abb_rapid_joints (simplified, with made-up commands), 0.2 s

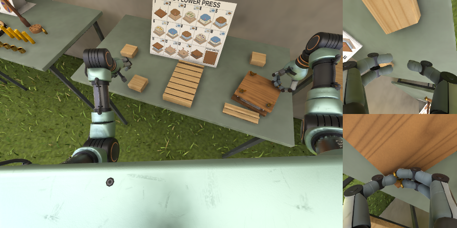R joints 34 40 66 34 -105 -31, 528 -546 59, 0 0 -100, 96 26 0, 4, tips 0 -14 128, 12 3 128, -12 10 131. L joints 21 -1 101 0 -87 -55, 634 232 86, 58 -1 -82, -47 82 -34, 24, tips 0 22 129, 12 -20 131, -12 -20 130. Torso joints 672. Base. Camera 116 -2 613, 45 -1 -89, -3 -100 0
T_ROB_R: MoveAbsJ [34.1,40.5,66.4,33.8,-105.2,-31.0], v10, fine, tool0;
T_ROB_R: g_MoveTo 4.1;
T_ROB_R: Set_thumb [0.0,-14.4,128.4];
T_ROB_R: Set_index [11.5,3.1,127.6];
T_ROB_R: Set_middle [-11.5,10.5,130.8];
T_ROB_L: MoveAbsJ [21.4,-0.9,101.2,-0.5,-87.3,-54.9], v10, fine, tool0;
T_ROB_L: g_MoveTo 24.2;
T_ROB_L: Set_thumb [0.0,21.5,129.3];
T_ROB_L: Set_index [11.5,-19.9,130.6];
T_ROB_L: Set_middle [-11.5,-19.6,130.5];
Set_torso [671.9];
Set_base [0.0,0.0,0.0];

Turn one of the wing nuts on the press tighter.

T_ROB_R: MoveAbsJ [34.1,40.4,65.9,33.7,-104.9,-30.6], v10, fine, tool0;
T_ROB_R: g_MoveTo 0.0;
T_ROB_R: Set_thumb [0.0,-0.5,119.9];
T_ROB_R: Set_index [11.5,-2.2,125.1];
T_ROB_R: Set_middle [-11.5,-5.4,121.3];
T_ROB_L: MoveAbsJ [21.5,-1.0,101.2,-0.6,-87.3,-54.9], v10, fine, tool0;
T_ROB_L: g_MoveTo 24.6;
T_ROB_L: Set_index [11.5,-20.0,130.6];
T_ROB_L: Set_middle [-11.5,-19.9,130.6];
Set_base [0.0,-0.1,0.0];
